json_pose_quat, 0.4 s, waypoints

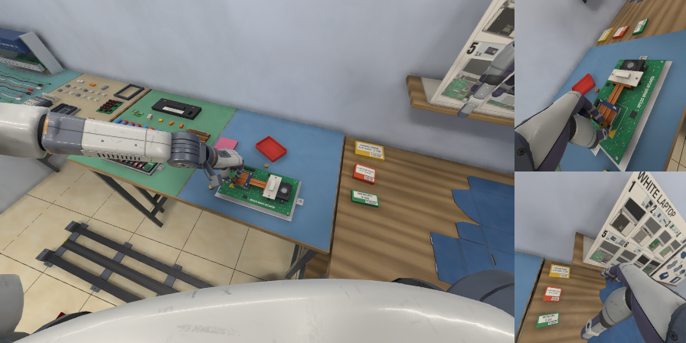R 411 -449 366, 0 0 -100, 62 -79 0, 96, tips 15 -12 123, 21 106 124, 4 106 125, -13 107 122, -28 104 102. L 476 41 60, 0 0 -100, -56 83 0, 3, tips 15 -34 124, 16 -59 126, 7 -45 63, -10 -43 56, -22 -42 51. Base. Head -5 54. Camera 124 -6 574, 59 -5 -81, -9 -100 0
{"right": {"position": [0.411, -0.449, 0.366], "rotation": [0.001, -0.945, -0.327, 0.000], "gripper": 0.096, "thumb": [0.015, -0.012, 0.123], "index": [0.021, 0.106, 0.124], "middle": [0.004, 0.106, 0.125], "ring": [-0.013, 0.107, 0.122], "little": [-0.028, 0.104, 0.102]}, "left": {"position": [0.476, 0.041, 0.060], "rotation": [0.001, -0.292, 0.957, 0.000], "gripper": 0.003, "thumb": [0.015, -0.034, 0.124], "index": [0.016, -0.059, 0.126], "middle": [0.007, -0.045, 0.063], "ring": [-0.010, -0.043, 0.056], "little": [-0.022, -0.042, 0.051]}, "base": [0.000, 0.000, 0.000], "head": [-0.088, 0.941]}

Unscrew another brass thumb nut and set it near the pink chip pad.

{"right": {"position": [0.410, -0.450, 0.366]}, "left": {"position": [0.476, 0.040, 0.060], "rotation": [0.000, -0.653, 0.757, 0.000], "gripper": 0.000, "thumb": [0.017, -0.045, 0.121], "index": [0.018, -0.046, 0.121], "little": [-0.021, -0.041, 0.051]}}
